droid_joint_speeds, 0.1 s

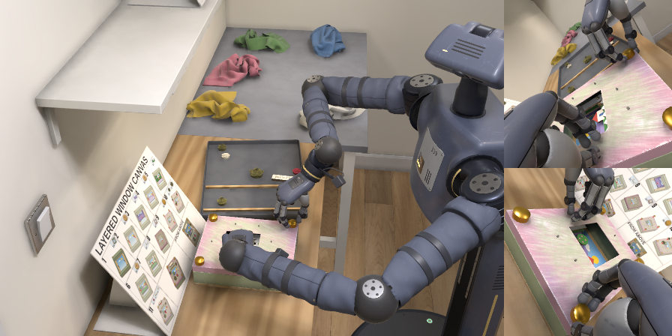R joints 75 39 -91 129 38 -80 77, 443 -65 88, 1 1 -100, 96 28 1, 21, tips 16 28 125, 24 65 125, 6 63 125, -10 42 56, -22 42 51. L joints 69 32 -73 69 120 -66 -73, 578 72 85, -2 -26 -96, 9 96 -26, 3, tips 15 -38 123, 24 -56 125, 6 -56 125, -10 -40 67, -22 -39 60. Torso joints 660. Base. Camera 624 1170 1165, -5 -81 -59, -100 7 -2

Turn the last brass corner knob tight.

[0.09, 0.33, -0.04, -0.07, 0.35, 0.95, -1.19, 0.71, 0.002, -0.010, -0.004, 0.000, 0.000, 0.000, 0.000, 0.010, -0.001, 0.000, 0.000, 0.000, 0.000, 0.000, 0.000, 0.00, 0.00, 0.00, 0.01, -0.01, 0.01, 0.01, 0.76, 0.000, 0.000, 0.000, 0.000, 0.000, 0.000, 0.000, 0.000, 0.000, 0.000, 0.000, 0.000, 0.000, 0.000, 0.000, 0.000, 0.000, 0.000, 0.00]
